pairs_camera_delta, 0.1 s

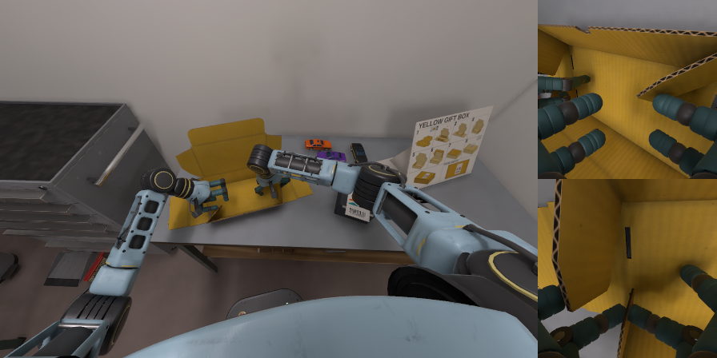R 17 26 723, 19 38 91, -95 32 6, 65, tips 19 -27 111, 19 54 126, -19 7 117, -19 -8 118. L -163 74 639, 58 32 75, -75 57 35, 38, tips 19 27 112, 19 -27 112, -19 -27 112, -19 27 112. Base. Head -12 53. Camera 623, 0 -60 -80

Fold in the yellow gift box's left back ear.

R: position x=+4 y=+6 z=+10 rotation rx=+1.6 ry=+2.5 rz=-1.3 grip=-3 thumb thumb_x=+0 thumb_y=-1 thumb_z=+0 index index_x=+0 index_y=-3 index_z=+3 middle middle_x=+0 middle_y=-7 middle_z=-5 ring ring_x=+0 ring_y=+8 ring_z=-6 | L: position x=-45 y=-15 z=-4 rotation rx=+0.0 ry=-8.5 rz=-11.4 thumb thumb_x=+0 thumb_y=+0 thumb_z=+0 index index_x=+0 index_y=+0 index_z=+0 middle middle_x=+0 middle_y=+0 middle_z=+0 ring ring_x=+0 ring_y=+0 ring_z=+0 | base forward=+0 left=+0 turn_left=+0.0
